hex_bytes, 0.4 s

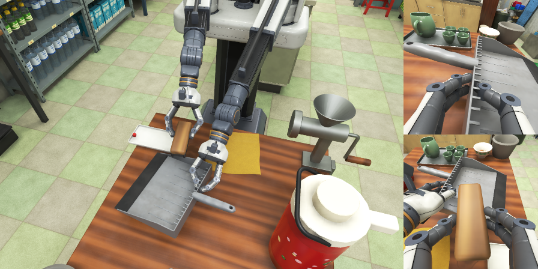R -58 626 576, -12 69 -71, -99 -1 15, 41, tips 0 -29 145, 12 29 146, -12 29 146. L 3 702 423, -35 49 -80, -93 -8 35, 0, tips 0 8 144, 12 -4 146, -12 -7 146. Camera 1526, 1 74 67, 100 -1 0

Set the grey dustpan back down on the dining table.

42E7649527438498D5CA080080080080080080080080080070476A9D17947E06F9FFF800800800800800800800800800
